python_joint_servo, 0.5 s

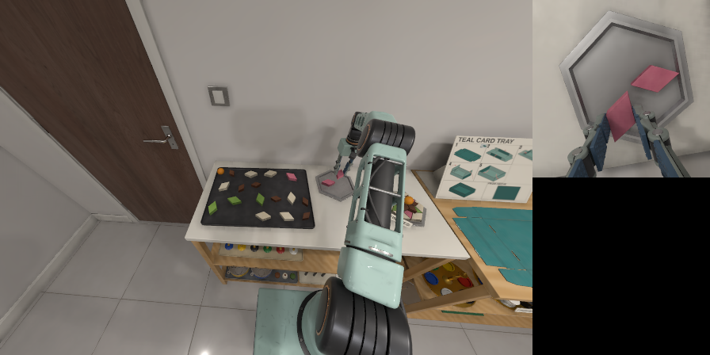R joints 19 66 3 50 -4 64 -19, 671 -204 69, 0 -1 -100, -6 100 -1, 34. Torso joints 438. Base. Camera 0 140 714, 68 4 -73, 6 -100 0
arm.servo_j([0.327, 1.146, 0.054, 0.874, -0.065, 1.121, -0.332])
arm.gripper.move(0.034)
torso.move(0.438)
base.move(0.000, 0.000, 0.000)

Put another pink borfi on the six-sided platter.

arm.servo_j([0.325, 1.163, 0.050, 0.875, -0.063, 1.102, -0.318])
arm.gripper.move(0.032)
